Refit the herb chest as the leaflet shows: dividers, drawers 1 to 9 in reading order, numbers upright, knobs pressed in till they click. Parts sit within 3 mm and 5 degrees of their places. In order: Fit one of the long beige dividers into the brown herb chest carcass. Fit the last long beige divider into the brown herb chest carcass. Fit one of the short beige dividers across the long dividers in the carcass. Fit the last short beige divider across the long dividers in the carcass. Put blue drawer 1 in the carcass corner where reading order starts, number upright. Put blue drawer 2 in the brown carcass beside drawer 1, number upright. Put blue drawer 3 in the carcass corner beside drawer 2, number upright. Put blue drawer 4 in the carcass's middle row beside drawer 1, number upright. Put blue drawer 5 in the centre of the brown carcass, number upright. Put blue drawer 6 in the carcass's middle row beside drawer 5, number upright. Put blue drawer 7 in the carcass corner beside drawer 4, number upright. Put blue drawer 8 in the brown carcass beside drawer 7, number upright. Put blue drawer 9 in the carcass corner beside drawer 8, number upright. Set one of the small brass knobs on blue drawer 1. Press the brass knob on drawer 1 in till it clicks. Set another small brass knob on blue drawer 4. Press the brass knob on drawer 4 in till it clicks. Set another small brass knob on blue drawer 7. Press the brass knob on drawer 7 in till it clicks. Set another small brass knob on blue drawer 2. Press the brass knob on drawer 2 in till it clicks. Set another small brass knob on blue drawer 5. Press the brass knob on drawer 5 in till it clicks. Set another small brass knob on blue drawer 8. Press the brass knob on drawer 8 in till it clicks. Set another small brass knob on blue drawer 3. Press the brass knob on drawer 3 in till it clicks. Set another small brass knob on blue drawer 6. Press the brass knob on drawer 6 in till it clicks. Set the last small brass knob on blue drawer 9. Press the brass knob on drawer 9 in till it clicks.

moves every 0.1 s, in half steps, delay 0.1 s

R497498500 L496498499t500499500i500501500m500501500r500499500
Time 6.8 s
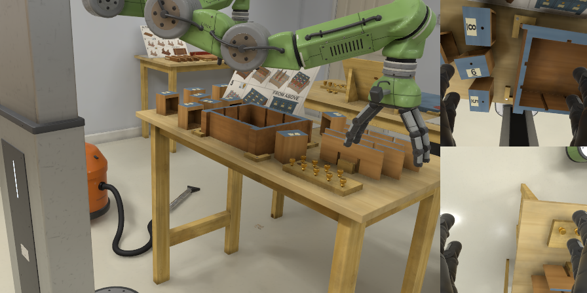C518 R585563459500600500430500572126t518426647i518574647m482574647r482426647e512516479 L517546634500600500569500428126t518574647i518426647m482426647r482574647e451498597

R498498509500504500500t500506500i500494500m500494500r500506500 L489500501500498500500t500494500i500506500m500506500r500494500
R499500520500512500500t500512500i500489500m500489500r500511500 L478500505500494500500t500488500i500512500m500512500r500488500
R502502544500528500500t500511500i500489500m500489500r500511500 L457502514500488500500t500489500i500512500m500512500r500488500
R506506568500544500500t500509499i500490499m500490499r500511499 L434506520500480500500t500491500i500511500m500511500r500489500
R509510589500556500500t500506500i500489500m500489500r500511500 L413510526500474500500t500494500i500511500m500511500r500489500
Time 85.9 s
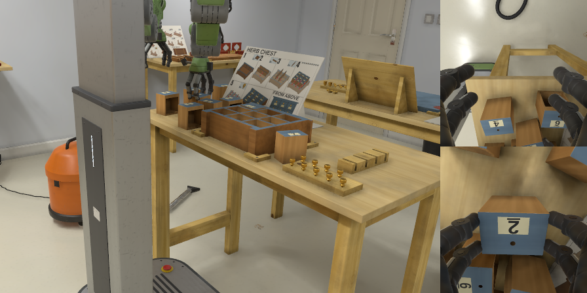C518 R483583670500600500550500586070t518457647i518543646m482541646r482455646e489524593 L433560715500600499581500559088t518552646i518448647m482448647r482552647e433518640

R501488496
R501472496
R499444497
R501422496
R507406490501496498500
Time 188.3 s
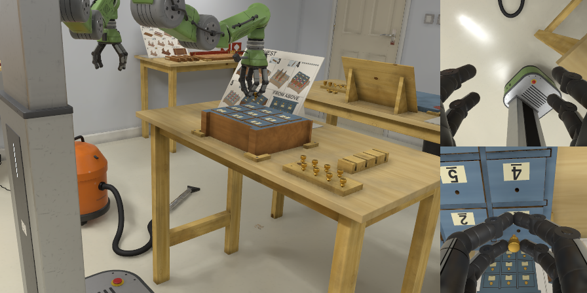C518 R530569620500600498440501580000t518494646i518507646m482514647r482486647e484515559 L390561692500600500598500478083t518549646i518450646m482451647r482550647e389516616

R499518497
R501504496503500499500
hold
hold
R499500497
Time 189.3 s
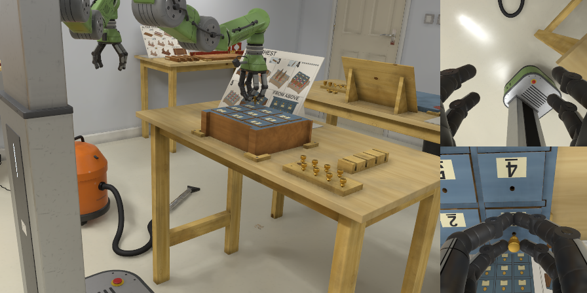C518 R530573621500600500439500579000t518494646i518507646m482514647r482486647e484516560 L390560692500600500598500478083t518549646i518450646m482451647r482550647e389516616

R499502497
R499504497
R499506497
R499506497
hold
hold
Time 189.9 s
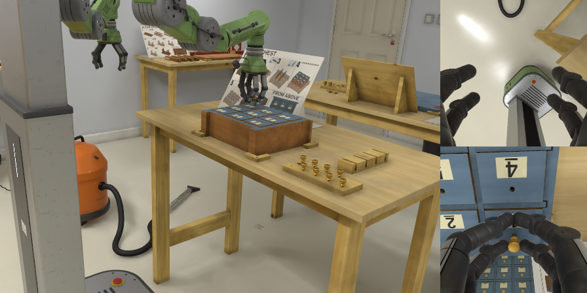C518 R530574621500600500439500579000t518494646i518507646m482514647r482486647e484516560 L390560692500600500598500478083t518549646i518450646m482451647r482550647e389516616

hold
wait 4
R499502497
R499506497
R499508497
R499508497i500497499
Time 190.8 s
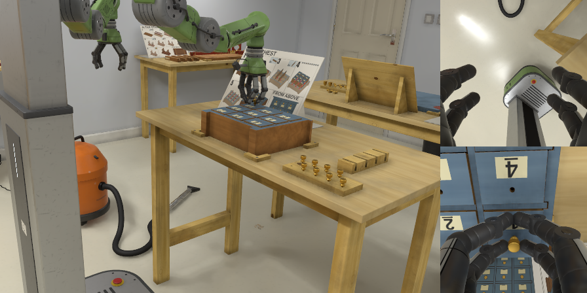C518 R530575621500600500439500579000t518494646i518507646m482514647r482486647e484517560 L390560692500600500598500478083t518549646i518450646m482451647r482550647e389516616

Rt500498500i500501500m500497499r500503499
R499500497t500492500i500507500m500501499r500498499
Rt500488501i500512501m500505500r500495500
Rm500505500r500495500
hold
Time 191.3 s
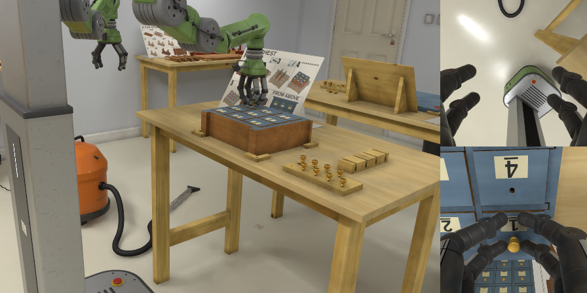C518 R530576621500600500439500579014t518484647i518514646m482516646r482484646e484517560 L390560692500600500598500478083t518549646i518450646m482451647r482550647e389516616

Rt500498500i500503500
hold
hold
R499490497
R499480497t500504500i500497500m500497500r500503500
R499478497t500506500i500495500m500495500r500505500
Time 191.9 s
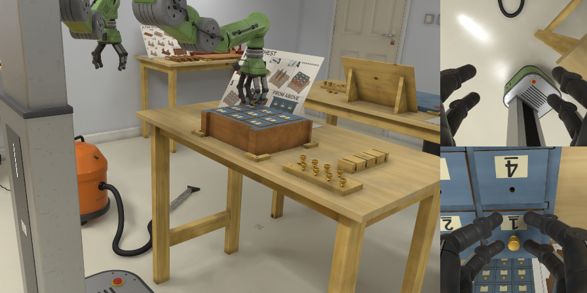C518 R530575622500600500439500579022t518481647i518519647m482519647r482481647e484517560 L390560692500600500598500478083t518549646i518450646m482451647r482550647e389516616

R499482497i500495500m500495500r500505500
R499486497t500506500i500495500m500495500r500505500
Rt500506500i500495500m500495500r500505500
Rt500506500i500495500m500495500r500505500
R499502497t500506500i500495500m500495500r500505500
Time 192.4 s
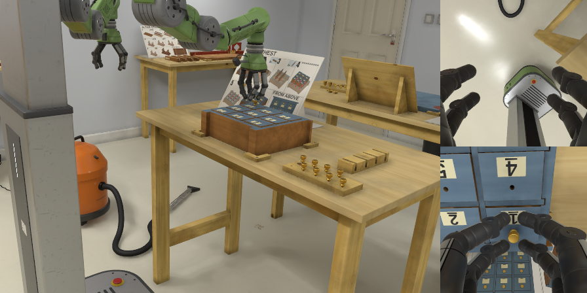C518 R530572622500600500439500579005t518491647i518512647m482512647r482488647e484516560 L390560692500600500598500478083t518549646i518450646m482451647r482550647e389516616

R499506497i500495500m500495500r500506500
R499508497i500494500m500495500r500506500
R501512496t500503498i500496498m500496498r500504498
R499516494t500508497i500490496m500491496r500508496
R499522494t500505498i500494497m500494497r500505497
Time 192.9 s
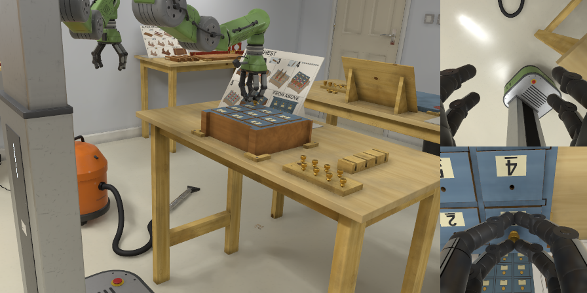C518 R530573622500600500439500579000t518495647i518507647m482508647r482493647e484516560 L390560691500600500598500478083t518549646i518450646m482451647r482550647e389516616

R501524496
Rt500504498r500504499
R502520494m500495499
R502512494
R502502494t500503498i500495497
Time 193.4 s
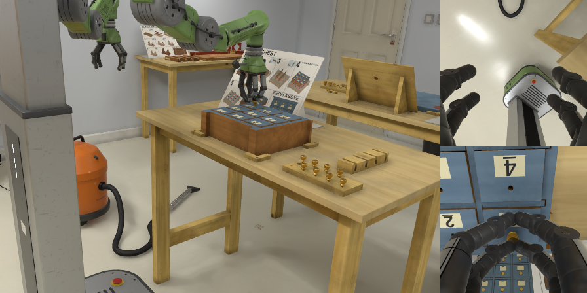C518 R530574622501600501439500579000t518495647i518507647m482507645r482494645e484516560 L389560691500600500598500478083t518549646i518450646m482451647r482550647e389516617

R501492496t500499499i500499498m500499500r500499500
R501482496t500490500i500507500m500507501r500491501
R499478494t500485500i500512500m500512500r500487501 L498496496501500498500
R496480495i500512501m500512501r500488501
hold
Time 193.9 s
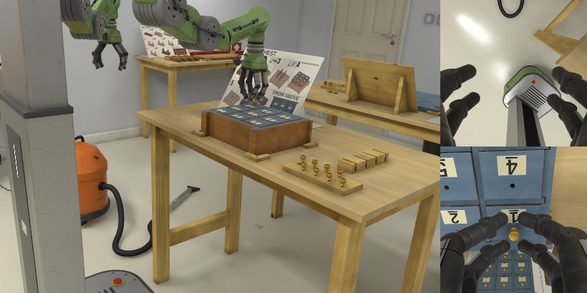C518 R530571622500600500439500579015t518484647i518515646m482514646r482486646e484516560 L390560692500600500598500478083t518549646i518450646m482451647r482550647e389516616

R499494497
Ri500501500m500501500
Rt500501500 L502500497
hold
hold
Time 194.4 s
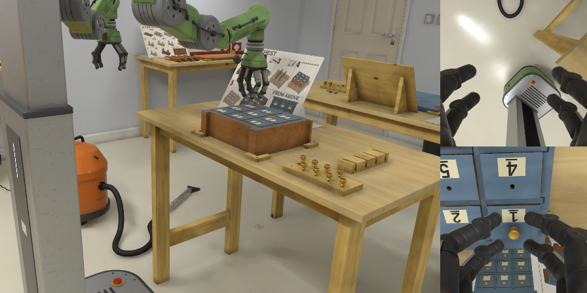C518 R530570622500600500439500579024t518480646i518520647m482519647r482480647e484515560 L390560692500600500598500478083t518549646i518450646m482451647r482550647e389516616

R501500484500502500500
R505500470500506500500
R512500446502512501500
R518500423502516501500 L499498497
R520504405500520500500
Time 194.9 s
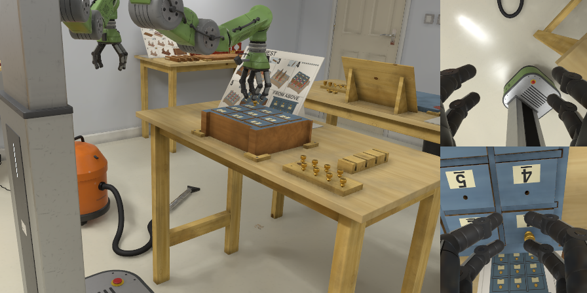C518 R532570616500600500443500582023t518481646i518520647m482519647r482480647e484518556 L390561692500600500598500478083t518549646i518450646m482451647r482550647e389516616

R522504397498522499500
R523504393497522501500
R523504393499522502500
R523504393500522500500
R523504393498524499500
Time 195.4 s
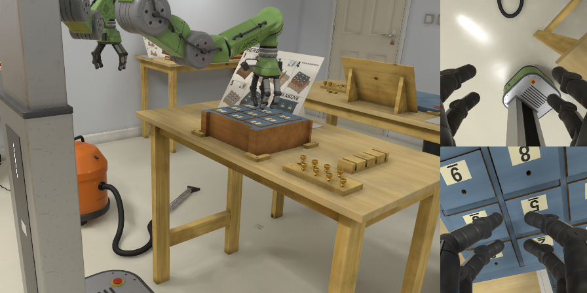C518 R538571587500600501462499592023t518481646i518520647m482519647r482480647e480525540 L390560691500600500598500478083t518549646i518450646m482451647r482550647e389516616

R523504393497524501500
R525504394499524502500
R525504394499522502500
R523504393497522501500
R523504393498522499500
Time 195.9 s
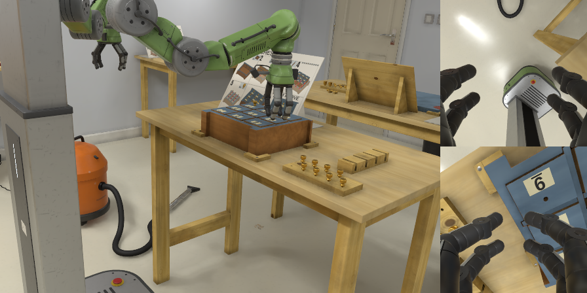C518 R544572562500600501480499598023t518481646i518520647m482519647r482480647e477528527 L390560691500600500598500478083t518549646i518450646m482451647r482550647e389516616

R523504393498524499500
R522504395497524501500
R522506395497522501500
R522518397500522500500
R521532406500520500500
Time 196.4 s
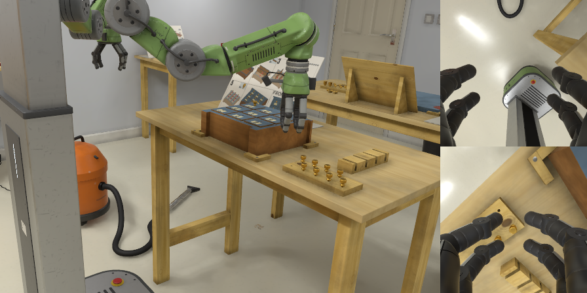C518 R550574534500600500501500600023t518481646i518520647m482519647r482480647e477529519 L390560691500600500598500478083t518549646i518450646m482451647r482550647e389516616

R515552431498514499500
R508566459498510499500
R502556482
R499536494
R497516501
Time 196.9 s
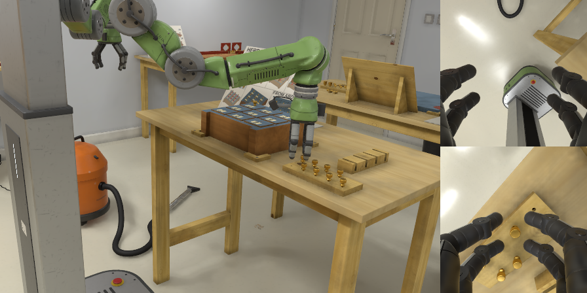C518 R554588518499600501514499599023t518481646i518520647m482519647r482480647e478533514 L390560691500600500598500478083t518549646i518450646m482451647r482550647e389516616

hold
hold
hold
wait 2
R500500500
hold
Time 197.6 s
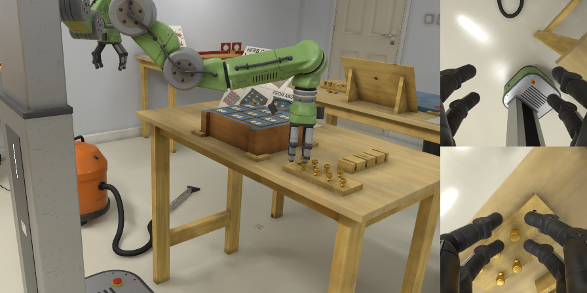C518 R554589518500600500513500599023t518481646i518520647m482519647r482480647e477534514 L390560691500600500598500478083t518549646i518450646m482451647r482550647e389516616

hold
hold
R497506501
R497512501
R498518499498500499500
R498520499
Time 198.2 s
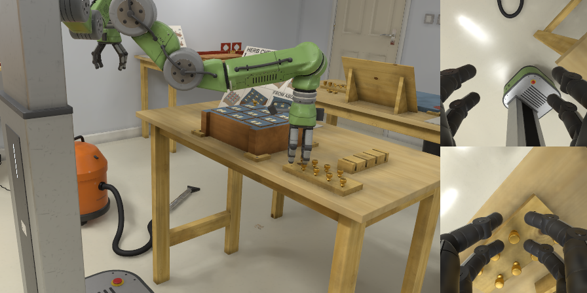C518 R554591518500600500513500599023t518481646i518520647m482519647r482480647e477534514 L390560691500600500598500478083t518549646i518450646m482451647r482550647e389516616

R498518499
R498514499
Re503488499
R498502499
hold
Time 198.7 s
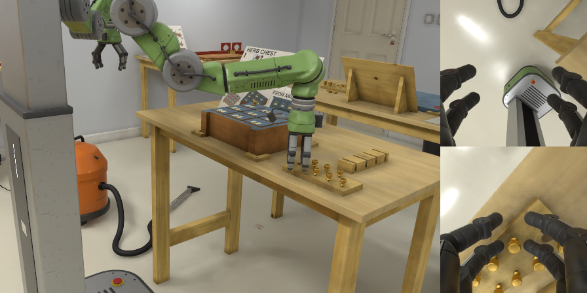C518 R554595518500600500513500599023t518481646i518520647m482519647r482480647e477535515 L390560691500600500598500478083t518549646i518450646m482451647r482550647e389516616

Rt500502500i500497500m500497500r500503500
Rt500505500i500495500m500495500r500506500
Ri500495500m500495500
Rt500505500i500494500m500494500r500506500
Rt500505500i500494500m500494500r500506500
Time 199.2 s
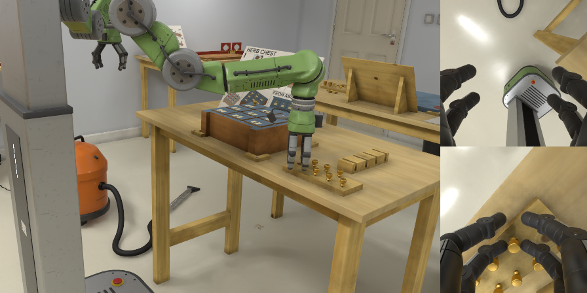C518 R554595518500600500513500599015t518485646i518516647m482516647r482485647e476534515 L390560691500600500598500478083t518549646i518450646m482451647r482550647e389516616

Rt500505500i500494500m500499500r500501500
Rt500505500i500494500m500500499
Rt500505500i500494500
Rt500505500i500494500r500501499
Rt500501499i500497498m500496498r500505498
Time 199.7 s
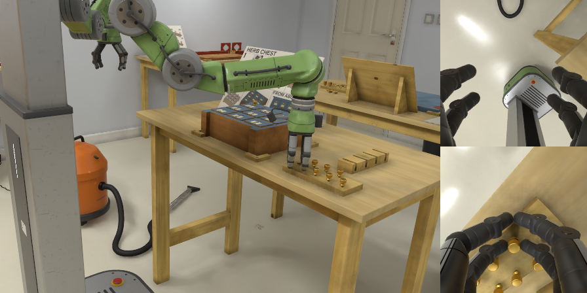C518 R554595518500600500513500599000t518493647i518507647m482515647r482485647e476534515 L390560691500600500598500478083t518549646i518450646m482451647r482550647e389516616

R500496500t500503498i500493496m500490497r500510497
R498486499t500502498i500496497m500493498r500507498
R498472499t500502499
R498450499
R498432503500498500500
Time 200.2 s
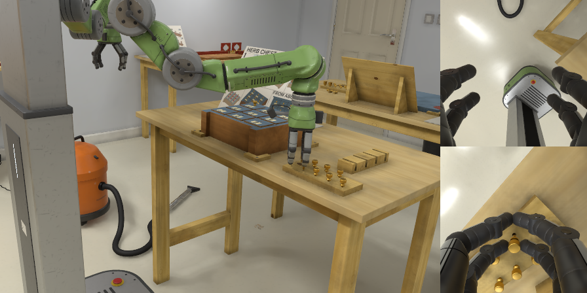C518 R554591518500600500513500599000t518493646i518506646m482514647r482487647e476534515 L390560691500600500598500478083t518549646i518450646m482451647r482550647e389516616

R489422524502494501500
R480426549501488503500
R468448577499480502500
R462472597499476502500
R458484604502476501500
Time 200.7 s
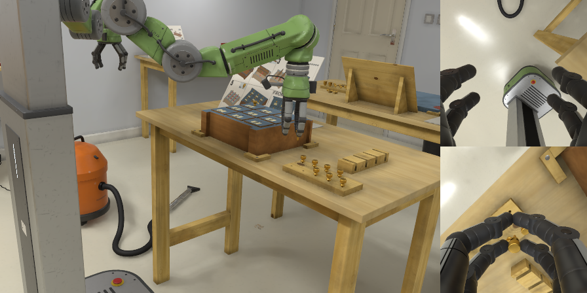C518 R550575528501600500505500600000t518493646i518506646m482514647r482487647e475530517 L390560691500600500598500478083t518549646i518450646m482451647r482550647e389516616

R458486604502474501500
R458488604502474501500
R458488604502474501500
R458486604502474501500
R458486604502474501500
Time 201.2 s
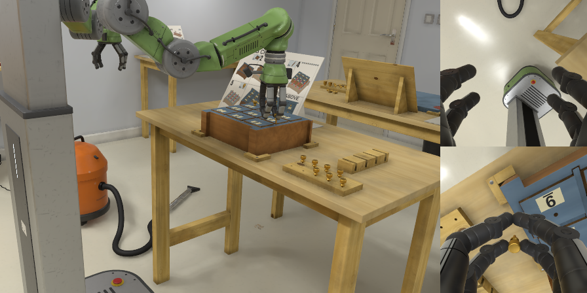C518 R538571559500600499479501598000t518493646i518506646m482514647r482487647e472529524 L390560691500600500598500478083t518549646i518450646m482451647r482550647e389516616

R458486604502474501500
R458486604502474501500
R458486604502476501500
R458484604503476499500
R459484602503474499500
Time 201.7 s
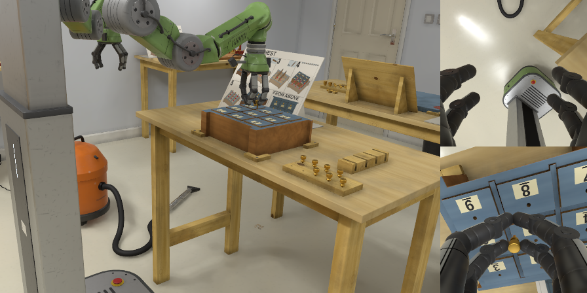C518 R527568587500600499457501590000t518493646i518506646m482514647r482487647e473526535 L390560691500600500598500478083t518549646i518450646m482451647r482550647e389516616

R460488601502474501500
R463506588502478501500e504478548 Le500502500
R470524571503482499500
R483532539504490501500
R495530511
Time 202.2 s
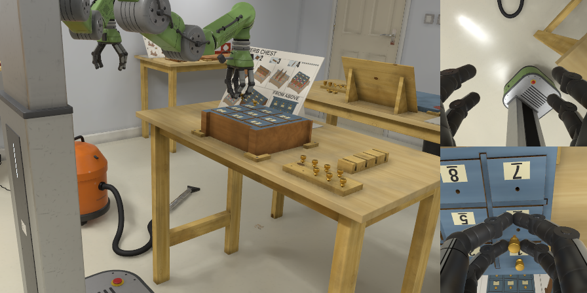C518 R517569611500600499440501580000t518493646i518506646m482514647r482487647e474522549 L390561692500600500598500478083t518549646i518450646m482451647r482550647e389516616

R501516498503500499500
hold
R501500496
hold
hold
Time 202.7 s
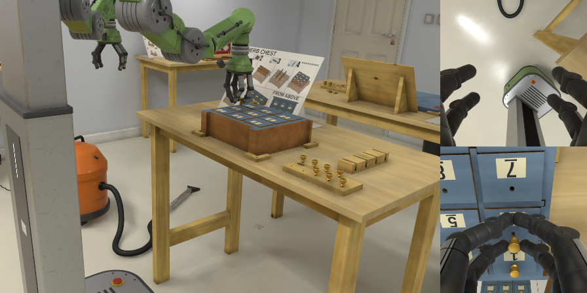C518 R517573612500600500439500580000t518493646i518506646m482514647r482487647e474523549 L390560691500600500598500478083t518549646i518450646m482451647r482550647e389516616

hold
hold
R501498496
hold
hold
hold
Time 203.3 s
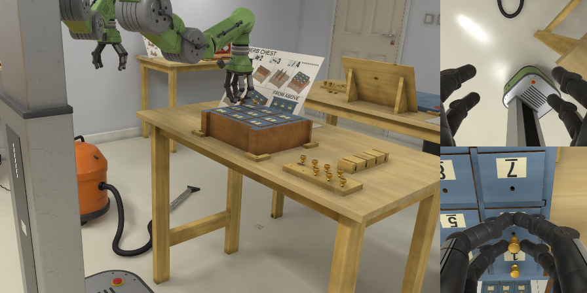C518 R517573612500600500439500580000t518493646i518506646m482514647r482487647e474523549 L390560692500600500598500478083t518549646i518450646m482451647r482550647e389516616

R501502496
R501506496
R501508496
R499506497
R499504497
hold
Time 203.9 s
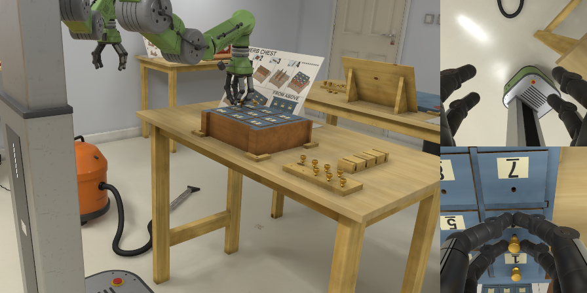C518 R517574611500600500440500580000t518493646i518506646m482514647r482487647e474524549 L390560692500600500598500478083t518549646i518450646m482451647r482550647e389516616

hold
hold
R499502497
R499508497
R499510497
R499508497
